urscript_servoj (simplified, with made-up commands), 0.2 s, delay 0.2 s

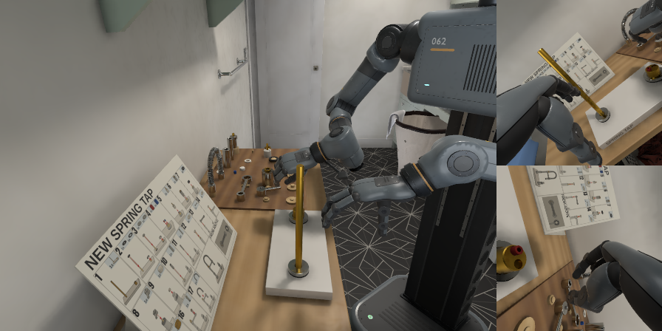R joints 3 41 -46 113 -30 -91 58, 475 -285 121, 6 -60 -80, 95 -21 23, 10, tips 17 28 123, 25 64 124, 6 43 75, -13 40 66. L joints 20 44 -42 119 34 -48 15, 541 46 185, 19 -18 -97, -68 69 -26, 96, tips 17 13 122, 29 -106 123, 6 -107 125, -18 -107 121. Torso joints 777. Base. Camera 983 375 570, -46 -78 -42, -85 53 -6
right: servoj([0.0511, 0.7108, -0.8018, 1.9785, -0.5287, -1.5929, 1.0037])
right: rq_move(230)
right: set_thumb([0.017, 0.028, 0.123])
right: set_index([0.025, 0.064, 0.124])
right: set_middle([0.006, 0.043, 0.075])
right: set_ring([-0.013, 0.040, 0.066])
left: servoj([0.3477, 0.7597, -0.7315, 2.0799, 0.5953, -0.8337, 0.2567])
left: rq_move(0)
left: set_thumb([0.017, 0.013, 0.122])
left: set_index([0.029, -0.106, 0.123])
left: set_middle([0.006, -0.107, 0.125])
left: set_ring([-0.018, -0.107, 0.121])
set_torso([0.777])
set_base([0.000, 0.000, 0.0000])

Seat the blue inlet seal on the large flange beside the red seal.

right: servoj([-0.0407, 0.7733, -0.5664, 1.9715, -0.3735, -1.5791, 1.0780])
right: rq_move(231)
right: set_thumb([0.017, 0.028, 0.124])
right: set_index([0.025, 0.065, 0.125])
right: set_middle([0.006, 0.044, 0.075])
right: set_ring([-0.013, 0.040, 0.067])
left: servoj([0.3480, 0.7592, -0.7320, 2.0788, 0.5949, -0.8335, 0.2566])
set_base([0.000, 0.000, 0.0005])
